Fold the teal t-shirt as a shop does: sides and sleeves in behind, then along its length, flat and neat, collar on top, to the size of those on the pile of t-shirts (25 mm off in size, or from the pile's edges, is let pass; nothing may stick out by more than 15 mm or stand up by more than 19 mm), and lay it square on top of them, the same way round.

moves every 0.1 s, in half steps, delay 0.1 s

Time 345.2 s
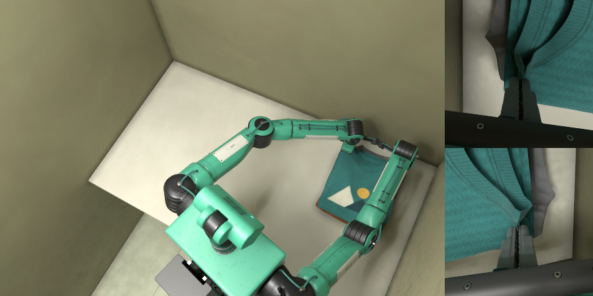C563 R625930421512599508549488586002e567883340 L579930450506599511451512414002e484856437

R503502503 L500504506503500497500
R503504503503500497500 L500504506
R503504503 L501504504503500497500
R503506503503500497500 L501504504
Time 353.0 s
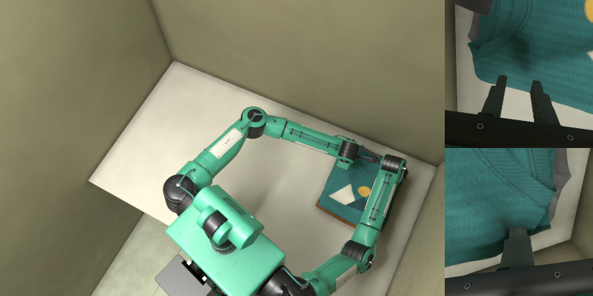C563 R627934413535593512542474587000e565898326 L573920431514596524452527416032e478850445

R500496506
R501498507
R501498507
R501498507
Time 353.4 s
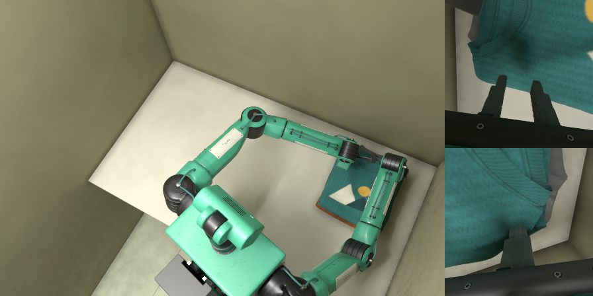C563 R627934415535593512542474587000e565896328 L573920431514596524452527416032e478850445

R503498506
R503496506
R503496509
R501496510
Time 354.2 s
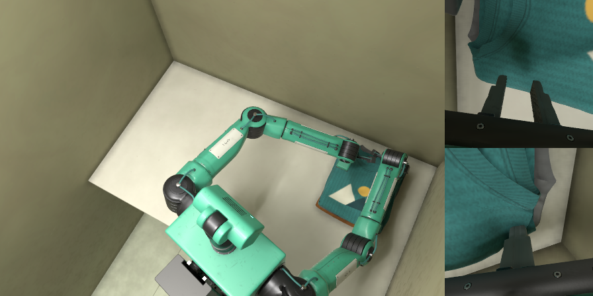C563 R629934419536593511541473587000e565893332 L573920431514596524452527416032e478850445

hold
hold
hold
R499486499
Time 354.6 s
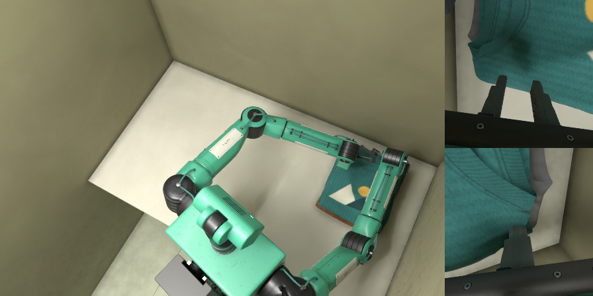C563 R630934420536593512541473587000e565892333 L573920431514596524452527416032e478850445

R499476499
R496472499
R494472497
R493470496
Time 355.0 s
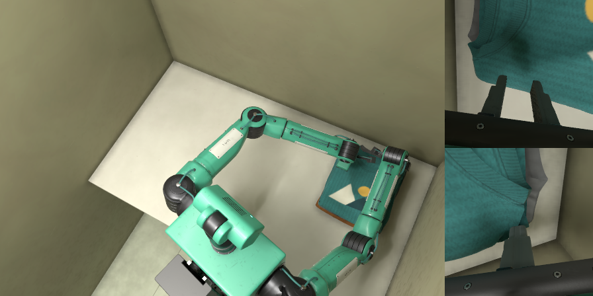C563 R629929420536593512541473587000e566891333 L573920431514596524452527416032e478850445

R492470494499500501500
R486470491
R485472490499502501500
R490484493
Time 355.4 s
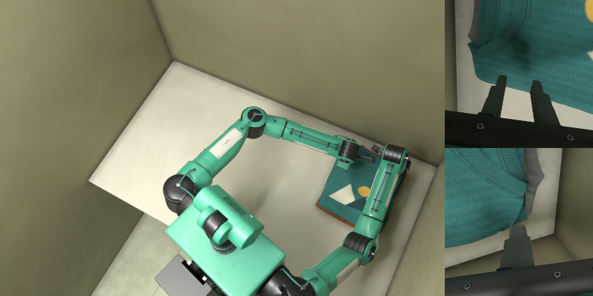C563 R628923419535593511542474587000e567891332 L573920431514596524452527416032e478850445

hold
hold
R497496500
R496496496e494500508
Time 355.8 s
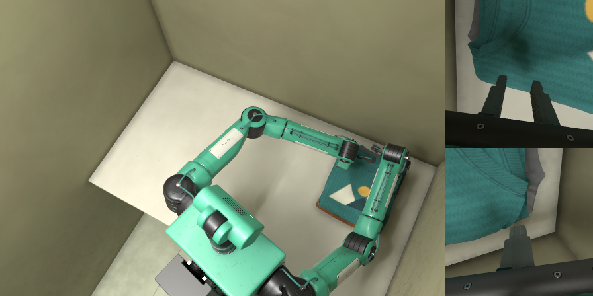C563 R627922418535593510542474587000e567891332 L573920431514596524452527416032e478850445

R494500486497500500500
R492504474494500500500
R492502469492502500500
R492502469493502501500
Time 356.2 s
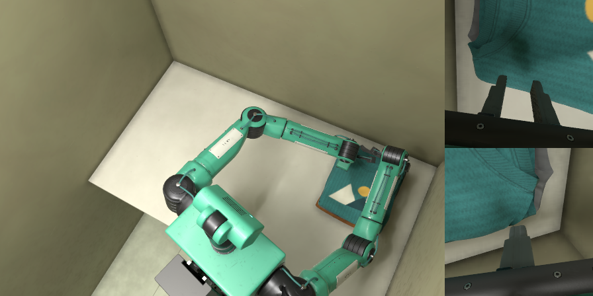C563 R626923414535593507543477587000e566893331 L573920431514596524452527416032e478850445

R492502469494502500500
R490502470494502500500
R493500482
R497500494497500500500
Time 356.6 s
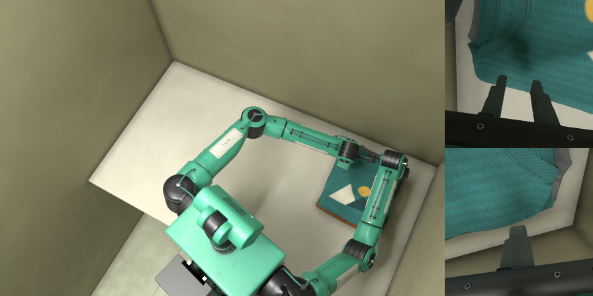C563 R625923408535594503544481588000e566896327 L573920431514596524452527416032e478850445

hold
hold
R503496503496486501536
R508498509493474504500
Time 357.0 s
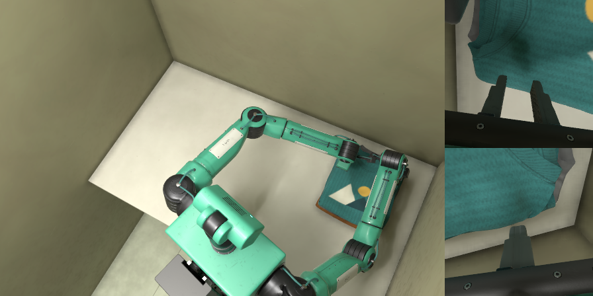C563 R625924408535594502543482589000e566896327 L573920431514596524452527416032e478850445

R510498510493472504500
R508500509493472501500
R508500509493474501500
R507500507493474501500
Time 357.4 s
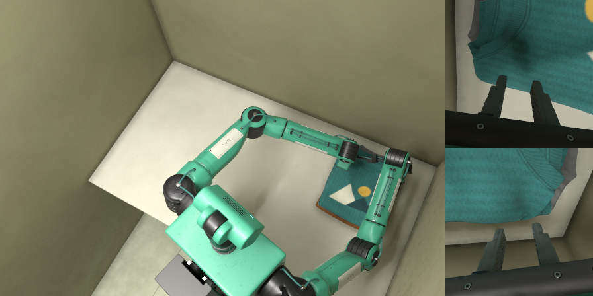C563 R627924411532595503523489597036e569892328 L573920431514596524452527416032e478850445

R506502506494474500500
R506504506496476501500
R504502504497476500500
R504506504499476499500
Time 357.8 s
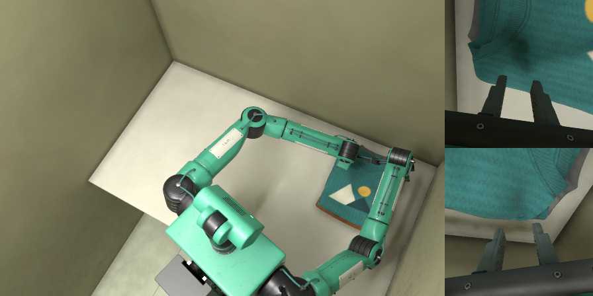C563 R629925412530595505504494600036e571889328 L573920431514596524452527416032e478850445

R503510503497480500500
R501510501497486500500
R500512500500492500500
R499516499
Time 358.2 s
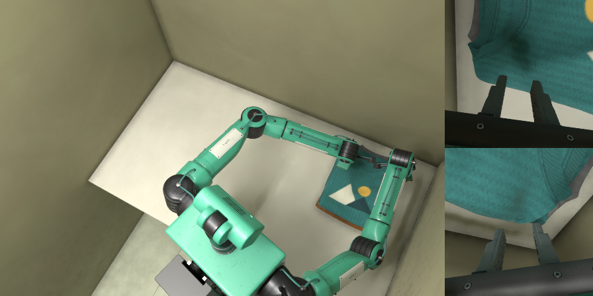C563 R630928413529595507490495599036e572889328 L573920431514596524452527416032e478850445

hold
hold
hold
hold
R497504497
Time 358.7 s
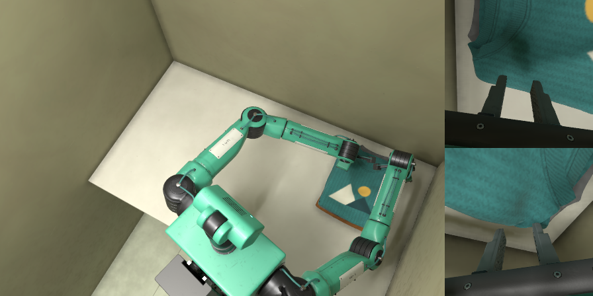C563 R630930413529595508489495599036e572889327 L573920431514596524452527416032e478850445

R497510497
R496512499
R497510500
R497512500
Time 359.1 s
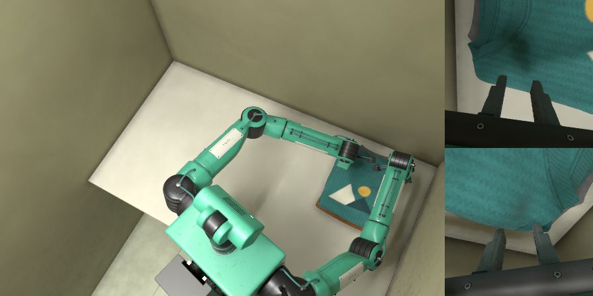C563 R630932413529595508490495599036e571890327 L573920431514596524452527416032e478850445

R496510499
R496506499
hold
hold
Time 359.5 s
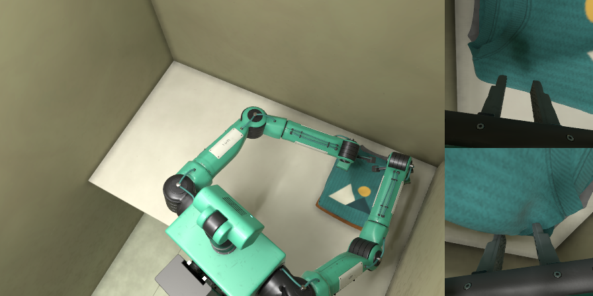C563 R630935413529595508489495599036e571891327 L573920431514596524452527416032e478850445

hold
R499498499500500500490
R499498499500500500490
R499498499500500500490
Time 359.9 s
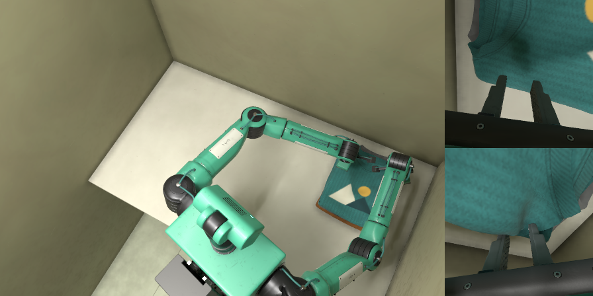C563 R630935413529595508489495599026e571891327 L573920431514596524452527416032e478850445

R497498500500500500490
R497496500500500500492
R499496499500500500492
R497498497501500499492
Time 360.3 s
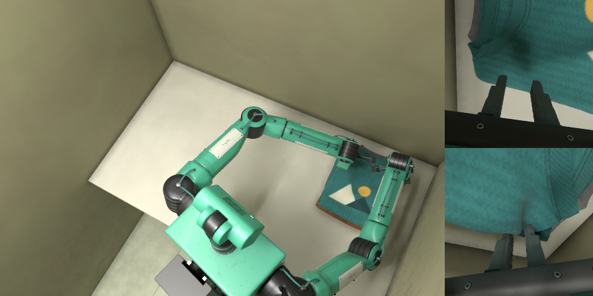C563 R630935413529596508489495599007e571891327 L573920431514596524452527416032e478850445

R497498497501500499495
hold
hold
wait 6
R499492501
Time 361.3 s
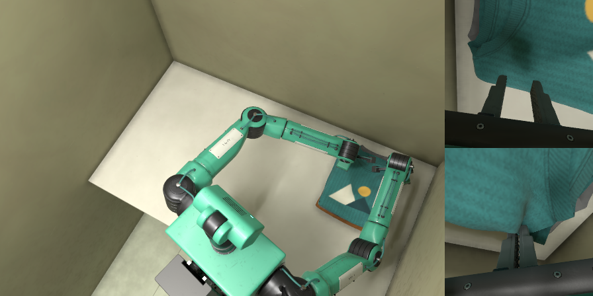C563 R630935413529595508489494599003e571891326 L573920431514596524452527416032e478850445

R499488501
R499488501
R500488503
R501490504
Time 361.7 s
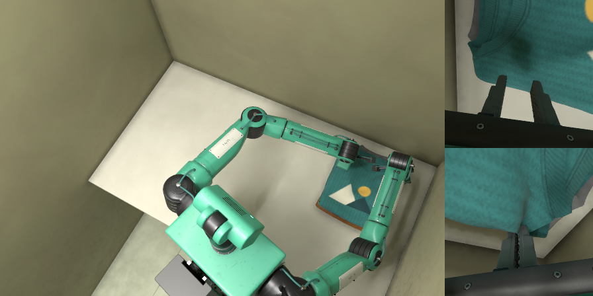C563 R630933413529595508489495599003e571890327 L573920431514596524452527416032e478850445

R501492504
R501494504
R500494506
R500496506
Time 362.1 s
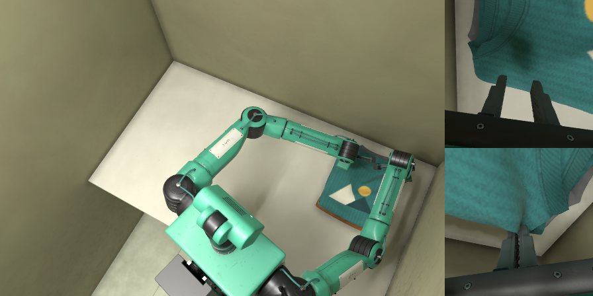C563 R631932415529595508489495599003e571889328 L573920431514596524452527416032e478850445

R501496507
R503496509
R504494510
R504496510
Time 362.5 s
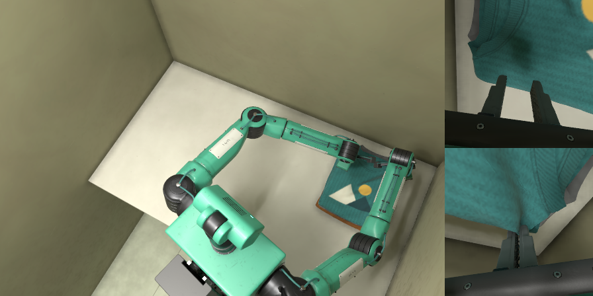C563 R632932416529595508489495599003e571887330 L573920431514596524452527416032e478850445

R503496509
hold
R500496500
hold
hold
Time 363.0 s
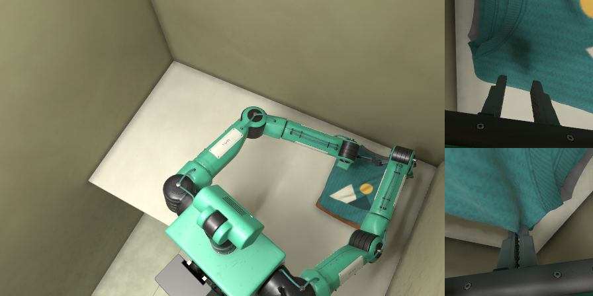C563 R633932418529595508489495599003e571885333 L573920431514596524452527416032e478850445

hold
R499500499499500499500
R499502496
R499502496
R499504496501500499500
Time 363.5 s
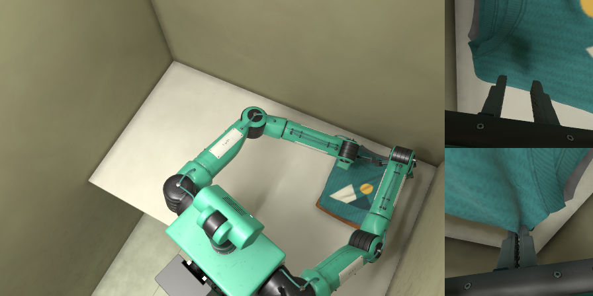C563 R633932418529595508489495599003e571885333 L573920431514596524452527416032e478850445

R499504496
R500504494500500497500
hold
hold
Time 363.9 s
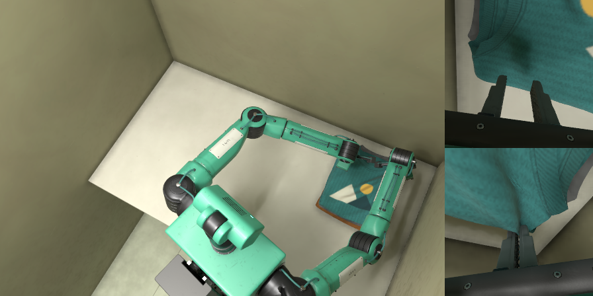C563 R633934417531595508489495599003e571886332 L573920431514596524452527416032e478850445

hold
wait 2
R497498500500500500527
hold
hold
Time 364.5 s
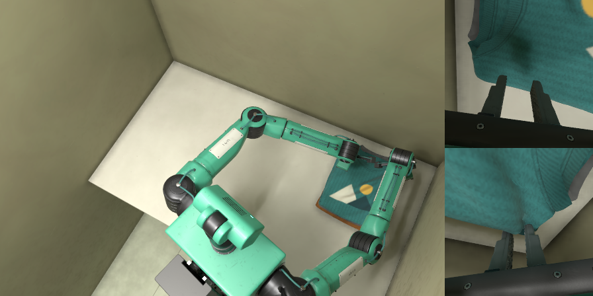C563 R633934417531595508489495599026e571886331 L573920431514596524452527416032e478850445

R497496497
hold
hold
R497492500
R497484500
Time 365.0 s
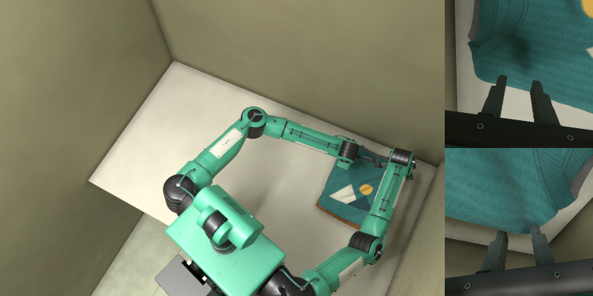C563 R633933417531595508489495599030e571887331 L573920431514596524452527416032e478850445

R496474499
R496470496
R494470497500502500500
R493472499501506501500
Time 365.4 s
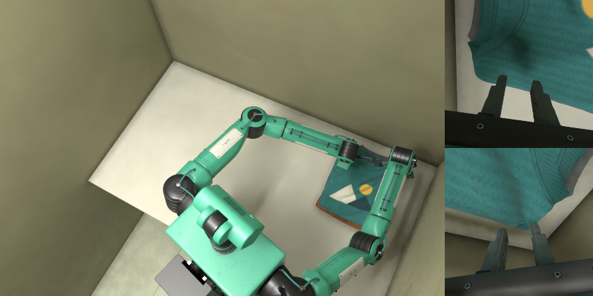C563 R633929417531595508489495599030e572886331 L573920431514596524452527416032e478850445

R490474496503512503500
R489476494506516503500
R489484494504514501500
hold
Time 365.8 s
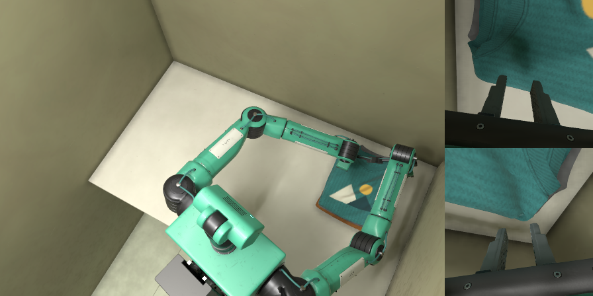C563 R631924416530595508497492600030e572886331 L573920431514596524452527416032e478850445

R496498499500502500500
hold
hold
R487496490503512503500
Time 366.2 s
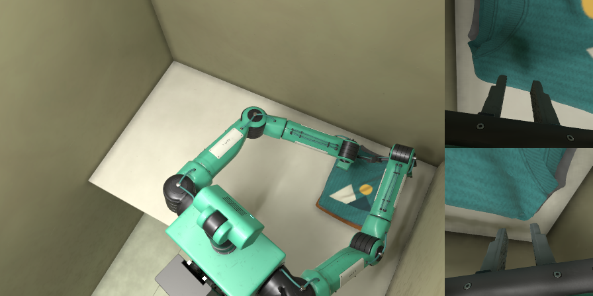C563 R631923416530595508501492600030e572886330 L573920431514596524452527416032e478850445

R478496483507522504500
R475496480510526504500
R473496479510528504500
R475496480507528504500
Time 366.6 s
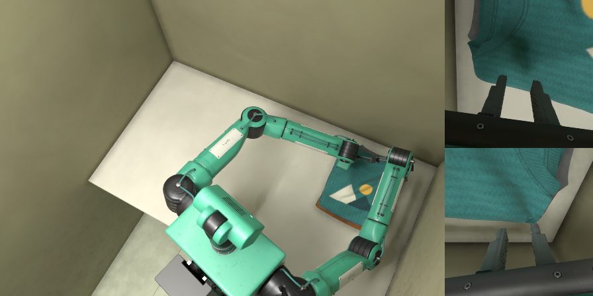C563 R627923412529595508517486598030e571890328 L573920431514596524452527416032e478850445

R473496481507526504500e480524497
R473496481508526503500
R473498481508526503500
R485496487506516500500
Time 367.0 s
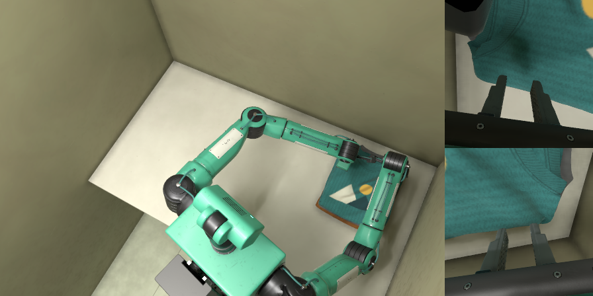C563 R621922408528596509537481591030e567897325 L573920431514596524452527416032e478850445

hold
hold
hold
R487492487504502501500 L490496484
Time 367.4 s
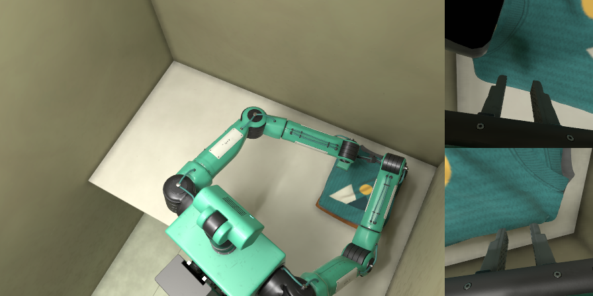C563 R620922407528595509542479589030e565899324 L573920431514596524452527416032e478850445

R475486474510504504500 L483494472
R471486467513504504500 L479494467
R473490470511502503500 L479496467
R483494483 L486498480
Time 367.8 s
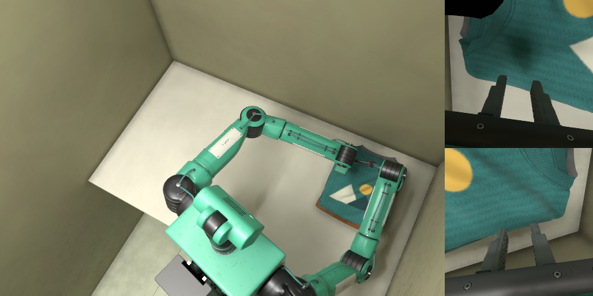C563 R615920402527595516544474586030e564903318 L570919426514596524452528417032e477850446

R492496494501500501500
R497498500
hold
R496496496 L496496496
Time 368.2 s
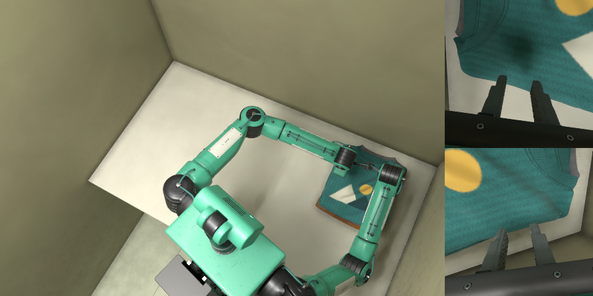C563 R614920401526595517545473585030e563905316 L569919424514596524452528416032e477850446

R486494483506500500500 L489494483501500499500
R476494470510498502500 L482494470e499496501
R471494464511498503500 L478494463501500499500e499496501
R472494466510498502500 L478494466501500499500e500498500
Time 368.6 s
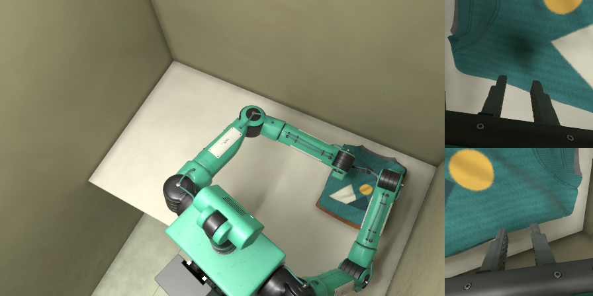C563 R611919396525594522544469584030e561908312 L567919420514596524453528417032e476850446

R483496477506500500500 L486496480
hold
L497498500500500500500
L497498500
